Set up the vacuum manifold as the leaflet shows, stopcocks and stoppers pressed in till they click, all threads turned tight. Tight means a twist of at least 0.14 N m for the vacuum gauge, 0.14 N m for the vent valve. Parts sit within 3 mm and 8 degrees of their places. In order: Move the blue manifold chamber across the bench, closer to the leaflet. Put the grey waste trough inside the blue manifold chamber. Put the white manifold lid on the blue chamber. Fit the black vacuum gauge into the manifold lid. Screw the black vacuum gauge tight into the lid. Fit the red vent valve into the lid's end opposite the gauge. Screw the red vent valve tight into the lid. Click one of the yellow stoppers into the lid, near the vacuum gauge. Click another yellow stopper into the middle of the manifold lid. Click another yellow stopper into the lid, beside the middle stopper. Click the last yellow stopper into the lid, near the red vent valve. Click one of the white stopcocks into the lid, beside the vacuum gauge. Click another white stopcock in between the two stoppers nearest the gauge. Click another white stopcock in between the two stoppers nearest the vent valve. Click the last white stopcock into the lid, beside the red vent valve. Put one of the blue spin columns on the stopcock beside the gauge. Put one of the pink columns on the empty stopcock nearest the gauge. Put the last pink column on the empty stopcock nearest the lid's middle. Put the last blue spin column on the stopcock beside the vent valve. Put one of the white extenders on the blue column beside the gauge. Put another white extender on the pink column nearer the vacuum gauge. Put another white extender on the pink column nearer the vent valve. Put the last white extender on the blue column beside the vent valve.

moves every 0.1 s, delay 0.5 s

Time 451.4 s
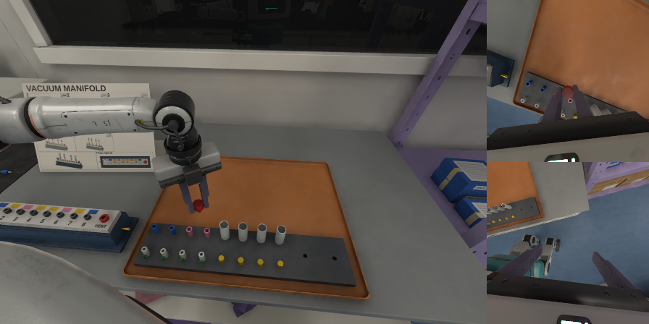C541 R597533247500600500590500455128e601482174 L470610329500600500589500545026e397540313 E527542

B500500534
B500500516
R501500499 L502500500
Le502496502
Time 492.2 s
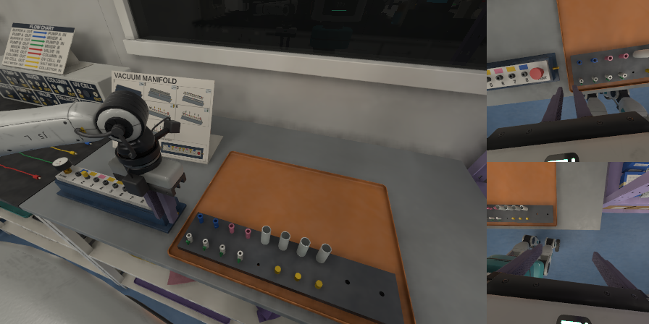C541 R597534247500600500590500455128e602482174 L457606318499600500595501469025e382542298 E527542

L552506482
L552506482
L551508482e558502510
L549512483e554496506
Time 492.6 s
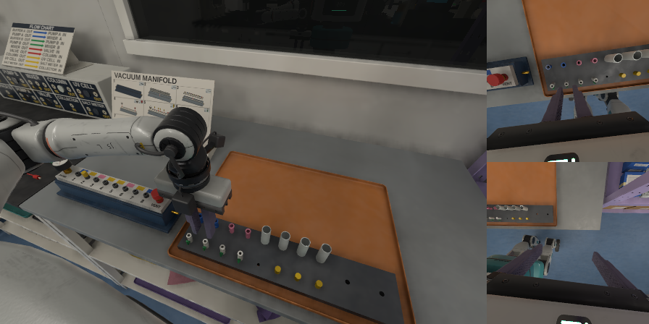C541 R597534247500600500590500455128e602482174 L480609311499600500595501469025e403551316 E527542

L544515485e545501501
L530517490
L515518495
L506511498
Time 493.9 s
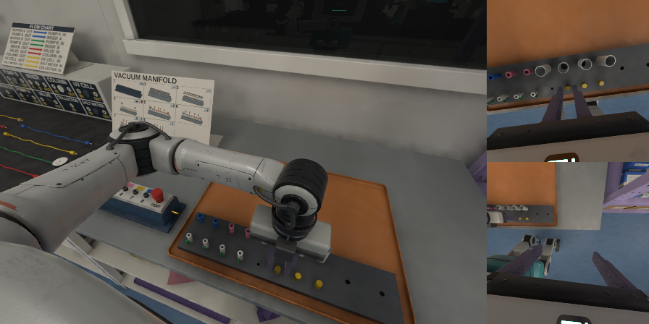C541 R597534247500600500590500455128e602482174 L519620297500600500595500468025e450560325 E527542

hold
hold
L500500500500500500476
hold
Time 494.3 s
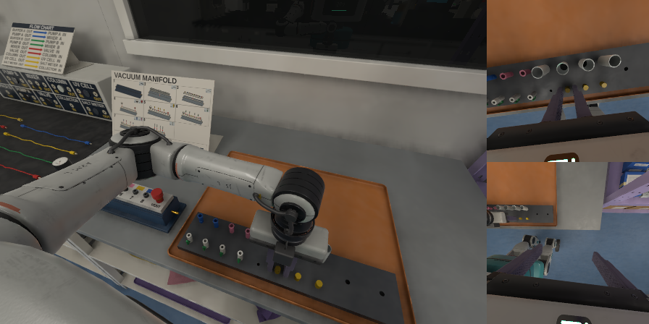C541 R597534247500600500590500455128e602482174 L519625297500600500595500468025e450562325 E527542

hold
hold
hold
hold
hold
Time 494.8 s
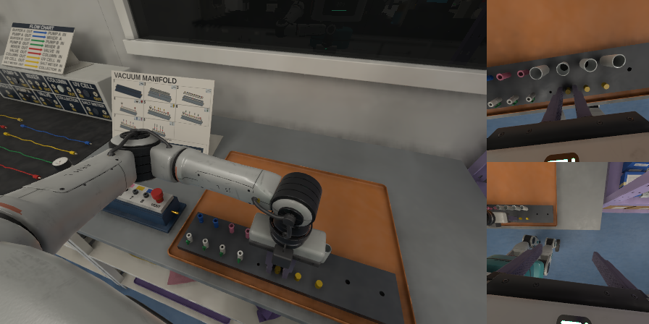C541 R597534247500600500590500455128e602482174 L519627297500600500595500468025e449563325 E527542

hold
L501489500
L499476501
L492466503
L481462506
L467469511
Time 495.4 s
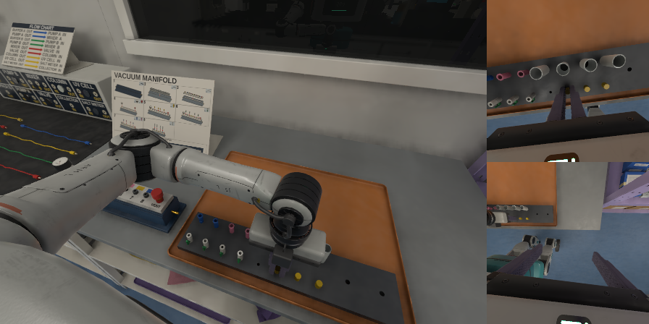C541 R597534247500600500590500455128e602482174 L519627297500600500595500468012e449563325 E527542

L455481516
L449489518499500501500
L448493518
L448495517
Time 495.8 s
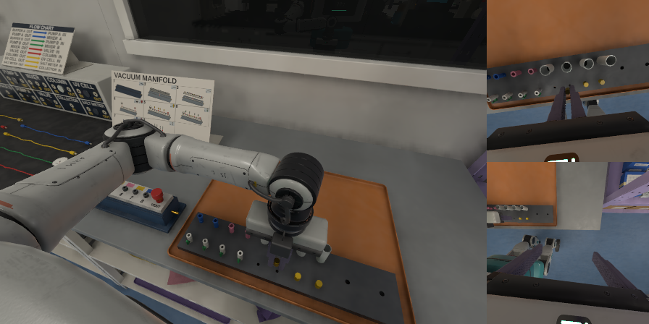C541 R597534247500600500590500455128e602482174 L517615298501600501595500468012e448559326 E527542

L448495517
L448495518
L448495518
L448494518
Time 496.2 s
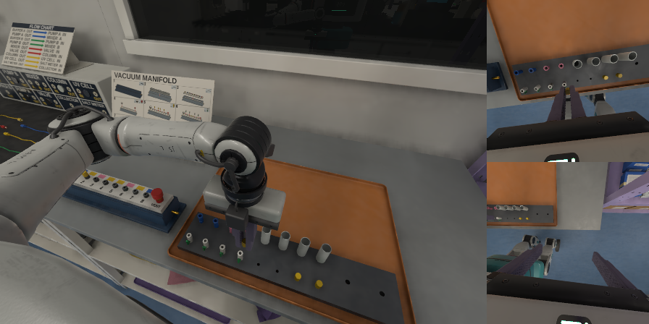C541 R597534247500600500590500455128e602482174 L497607305501600500595499468012e429553326 E527542

L448494518
L448494518
L448495518
L448495519
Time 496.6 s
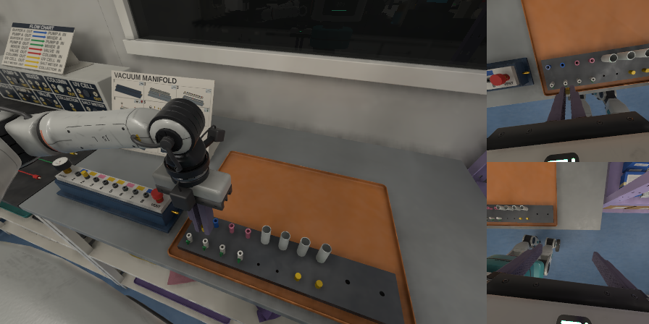C541 R597534247500600500590500455128e602482174 L474605312501600500595499468012e403548316 E527542

L448494519
L449494520
L450494523e489492474
L452494527e494498484
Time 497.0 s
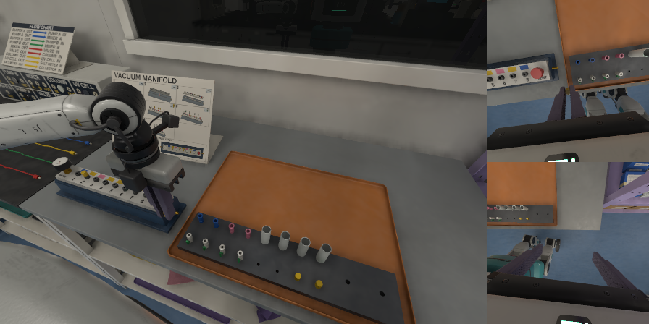C541 R597534247500600500590500455128e602482174 L452602320500600500595499468012e382540298 E527542

L454495531
L456496533
L458498535
L462504535
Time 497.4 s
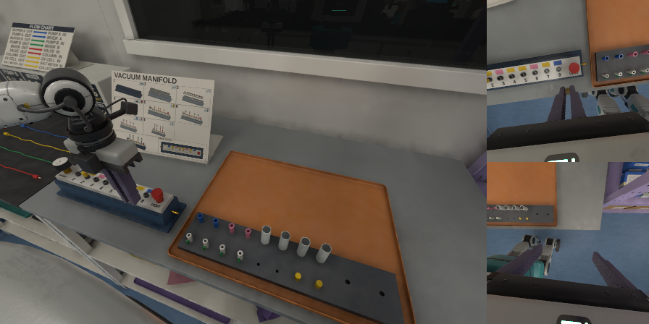C541 R597534247500600500590500455128e602482174 L429600328501600499595499468012e372532281 E527542

L467512531
L479519519
L492520508
L499513502
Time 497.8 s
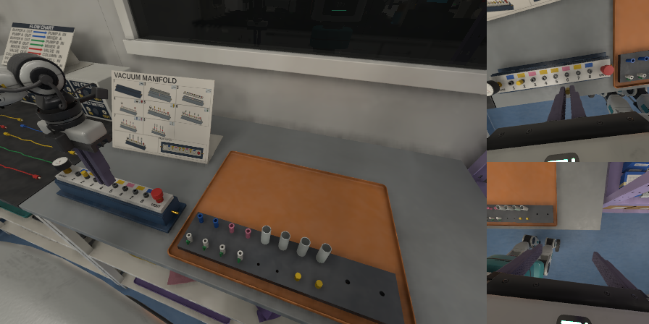C541 R597534247500600500590500455128e602482174 L409597341501600499595499468012e371532277 E527542

hold
hold
hold
L501503500
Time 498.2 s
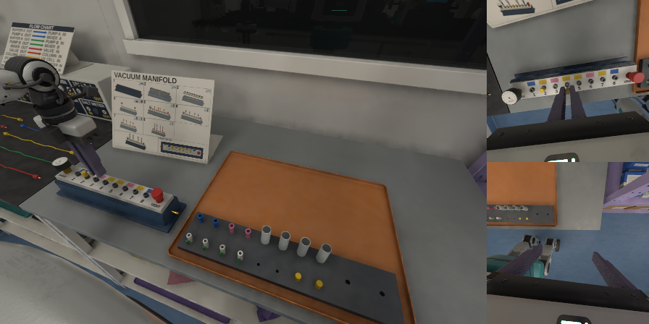C542 R597534247500600500590500455128e602482174 L397603352501600499595499468012e372533281 E527542

L501507500
L500509500
L500508500
hold
hold
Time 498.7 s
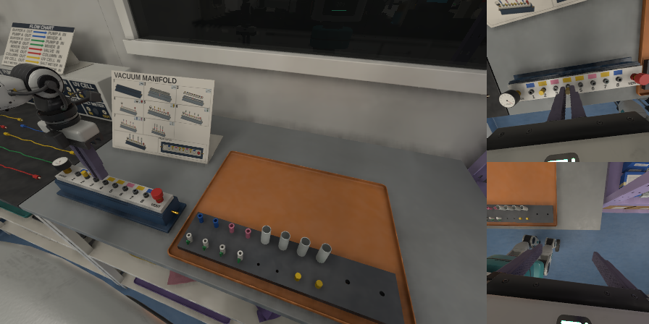C541 R597534247500600500590500455128e602482174 L397605352500600500595500468012e372533281 E527542

hold
L500503500
L500505500
L500506500
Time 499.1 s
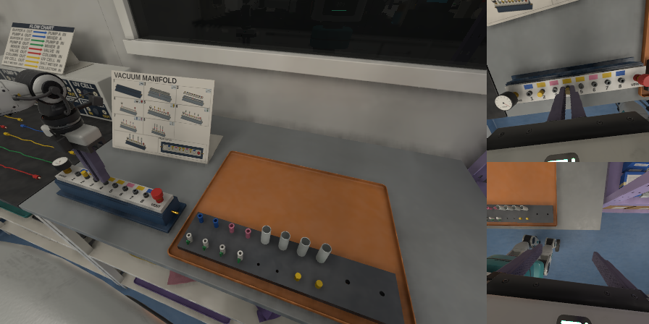C541 R597534247500600500590500455128e602482174 L397608352500600500595500468012e373533282 E527542

L500507500
L500510500
L500512500
hold
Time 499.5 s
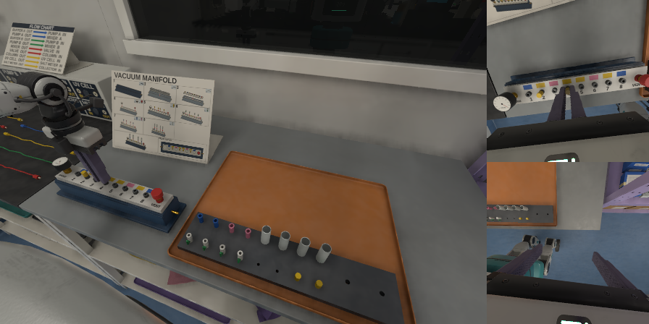C541 R597534247500600500590500455128e602482174 L397610352500600500595500468012e373533282 E527542

hold
hold
L500506500
L500501500499500500510
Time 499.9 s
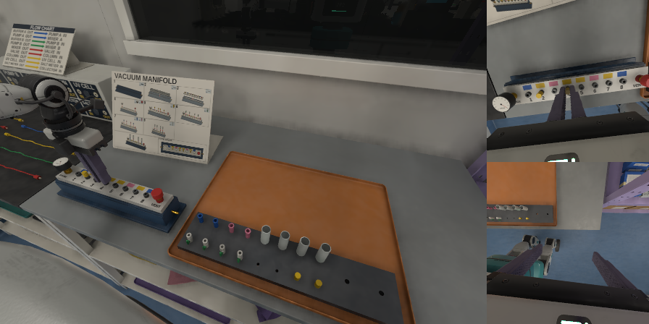C541 R597534248500600500590500455128e601482174 L397610352500600500595500468012e372533282 E527542

L500500500500500500509
hold
hold
hold
hold
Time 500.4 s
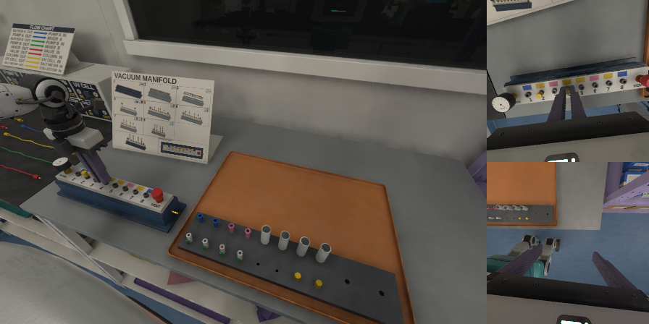C541 R597534247500600500590500455128e602482174 L397610352500600500595500468012e372533282 E527542

hold
hold
L500489500
L502478499
L511473491
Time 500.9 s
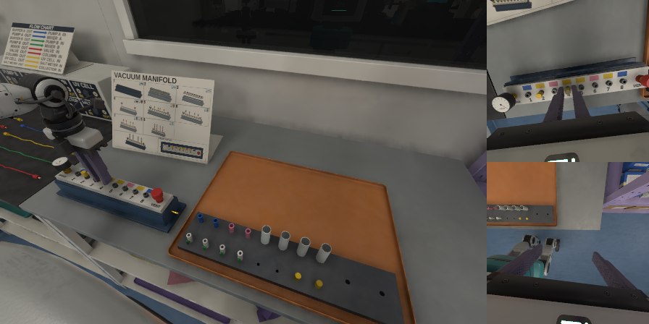C541 R597534247500600500590500455128e602482174 L397610352500600500595500468021e373533282 E527542

L522474482500500500504
L532484474e497500493
L538495468
L541503467
L542506467
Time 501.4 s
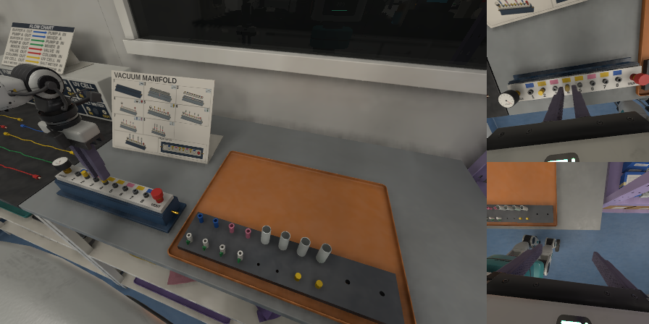C541 R597534247500600500590500455128e602482174 L398604351500600500595500468021e372533281 E527542

L544507469
L546507472
L548507476
L549507479
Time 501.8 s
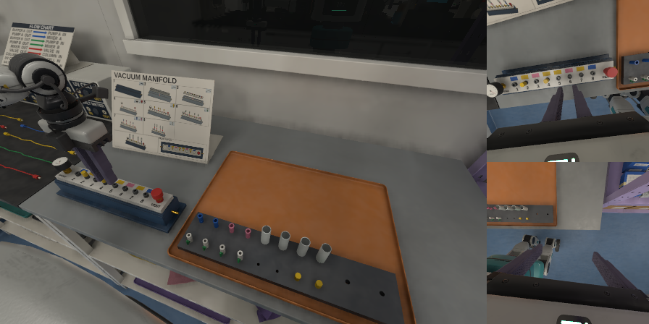C541 R597534247500600500590500455128e602482174 L412598340499600501595501468025e371532277 E527542

L550507481
L550507482
L551507483e530516542
L551506483
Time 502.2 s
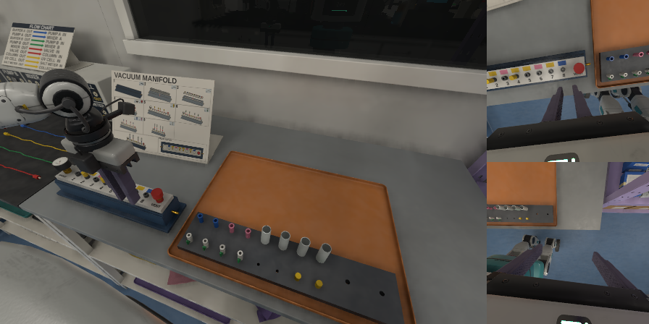C541 R597534247500600500590500455128e602482174 L432601327499600501595501468025e372532280 E527542

L550506483
L550507482
L550507482
L550506483
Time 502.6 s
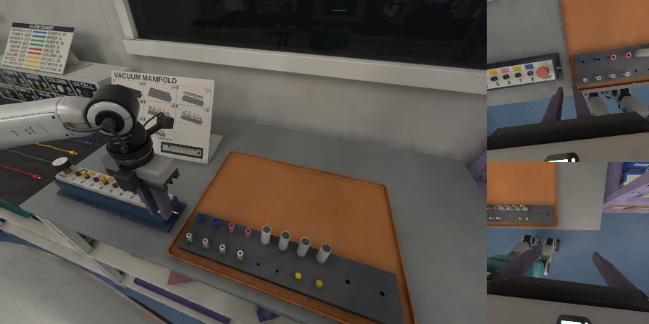C541 R597534247500600500590500455128e602482174 L454604319499600500595501468025e380539296 E527542

L550506483
L550506483
L550506482
L551506482e557507508
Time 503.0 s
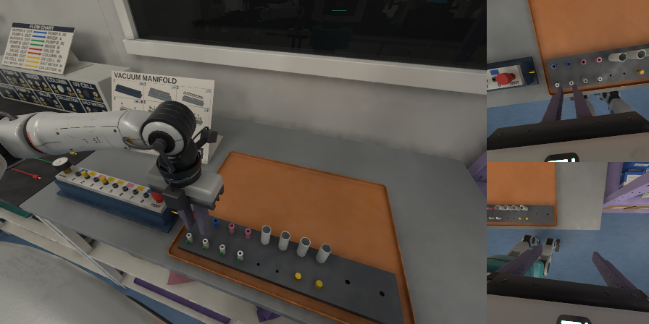C541 R597534247500600500590500455128e602482174 L476607312499600500595501468025e399547314 E527542

L550507483e556505503
L549508483e552505499
L547511484
L542514486
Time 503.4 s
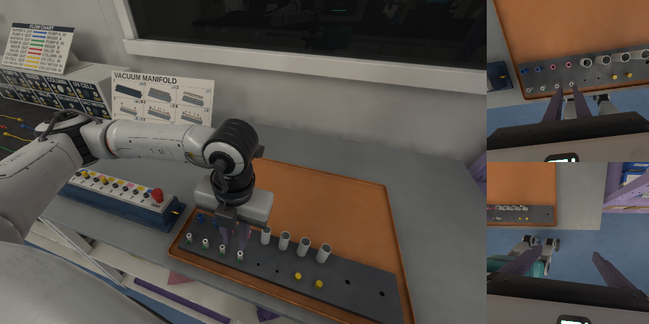C541 R597534247500600500590500455128e602482174 L498610305499600500595501468025e424554325 E527542

L528517490
L515516495
L506510499
hold
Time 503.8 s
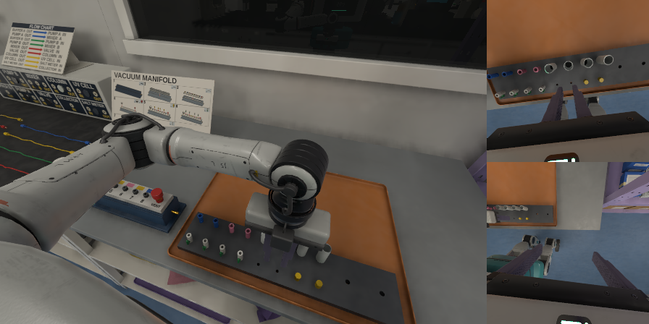C541 R597534247500600500590500455128e602482174 L519613297499600500595501468025e449556327 E527542

hold
hold
L500507500
L500514500
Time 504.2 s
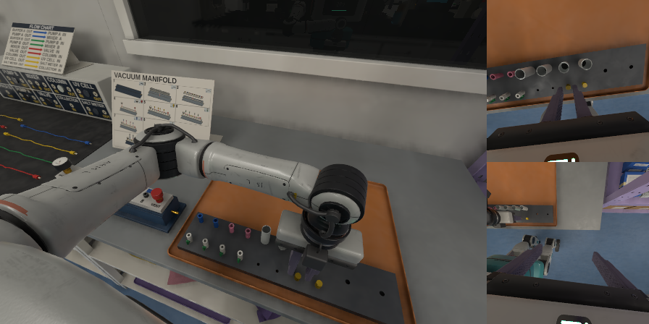C541 R597534247500600500590500455128e602482174 L530619294499600500595501468025e462559324 E527542

L500516500
L500513500
L499508500
L500502500
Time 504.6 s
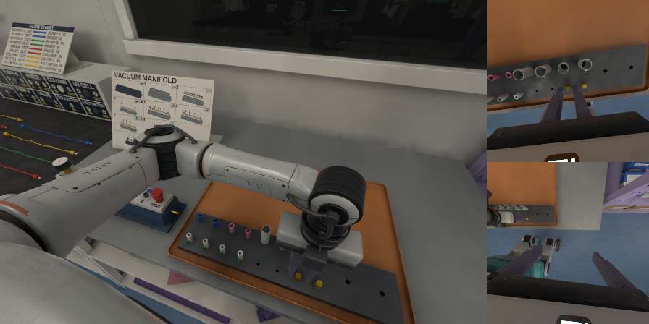C541 R597534247500600500590500455128e602482174 L530620294500600500595500468025e462560323 E527542

hold
L500499500500500500476
L500500500
hold
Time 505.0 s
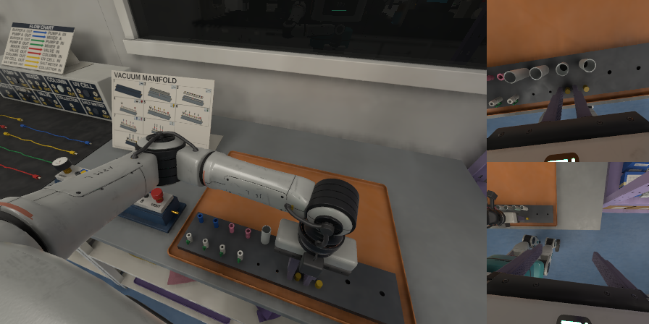C541 R597534247500600500590500455128e602482174 L530626294500600500595500468025e461563323 E527542

hold
hold
hold
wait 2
L500488500
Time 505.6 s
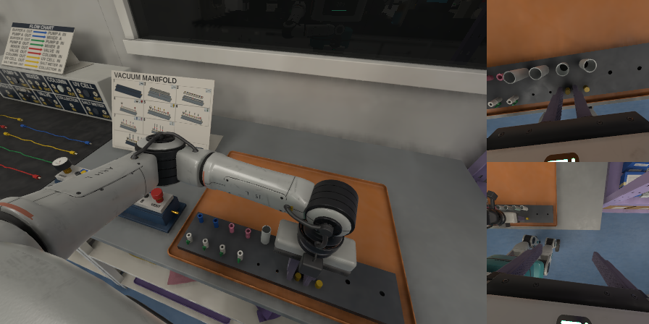C541 R597534247500600500590500455128e602482174 L530626294500600500595500468023e461563323 E527542

L498476501
L489467504
L477465507499500500500
L464472513
L453483517e451478510
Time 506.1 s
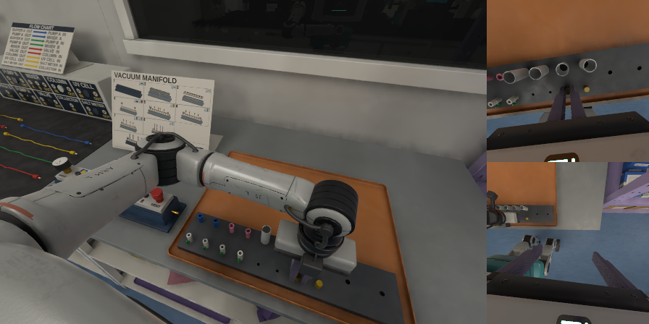C541 R597534247500600500590500455128e602482174 L530626294500600500595501468012e461563323 E527542

L448490518e444478506
L447493518
L447494518
L447494518
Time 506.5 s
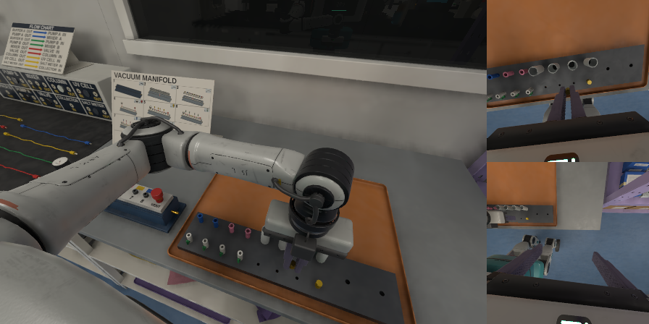C541 R597534247500600500590500455128e602482174 L523612296501600500595499468012e457557325 E527542

L447494518
L447495518
L448495518
L448494518
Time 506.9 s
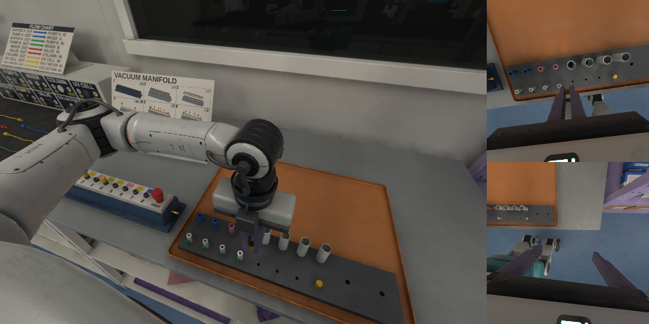C541 R597534247500600500590500455128e602482174 L501607304501600500595499468012e433550327 E527542

L448494518
L447494518
L447494519
L448494519
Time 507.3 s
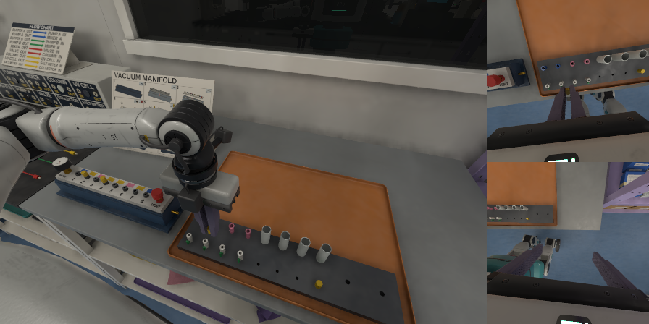C541 R597534247500600500590500455128e602482174 L478605311501600500595499468012e406546319 E527542

L449494521
L450494523
L452494527
L454494531
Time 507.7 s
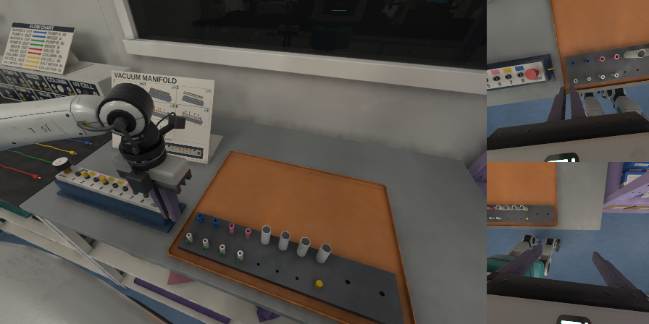C541 R597534247500600500590500455128e602482174 L455602319501600500595499468012e385540301 E527542

L456495534
L457497535
L461504534
L466512530
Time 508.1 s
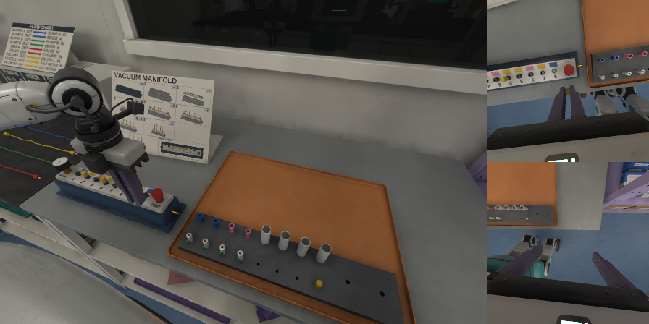C541 R597534247500600500590500455128e602482174 L433599328501600499595499468012e373534284 E527542

L479518519
L492520509
L499513502501500501500
hold
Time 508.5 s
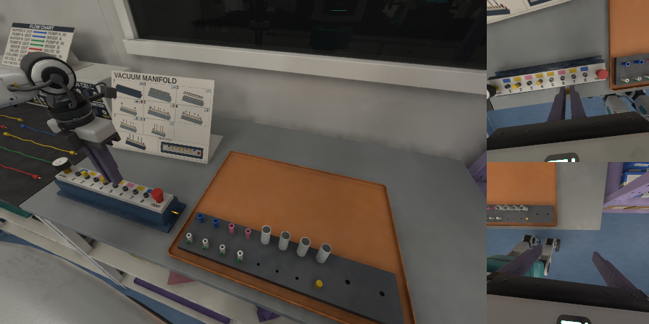C541 R597534247500600500590500455128e602482174 L413598342501600499595499468012e372533280 E527542

L500500500
hold
L501501500
L501504500
